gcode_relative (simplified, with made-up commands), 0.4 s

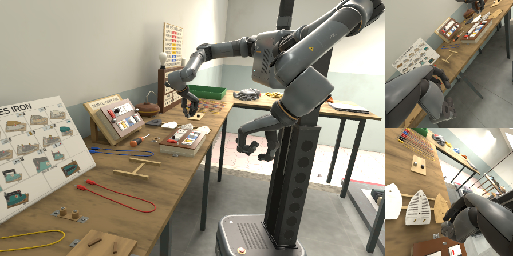R 447 -134 126, 0 -1 -100, -84 -55 0, 10, tips 17 30 123, 24 57 124, 6 57 126, -14 42 56. L 349 608 201, 0 0 -100, -77 64 0, 11, tips 17 -27 108, 26 -66 109, 6 -44 75, -13 -40 67. Base. Camera 581 1189 463, -11 -95 -30, -99 10 6

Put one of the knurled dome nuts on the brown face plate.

T1 G91 G1 X-10.5 Y35.6 Z-32.1 A-0.3 B0.1 C3.9 S0.0
T1 M100 (thumb) 0.8 2.0 -0.2
T1 M100 (middle) 0.0 -1.0 -0.2
